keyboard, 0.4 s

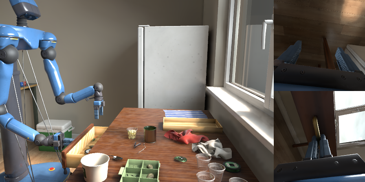R -384 543 1300, 99 1 -14, 1 -100 0, 10. L -300 492 1713, 0 100 0, 17 0 98, 94. Base. Camera 1215, 0 17 99, 100 0 0

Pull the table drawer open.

R> a31 w5 x10
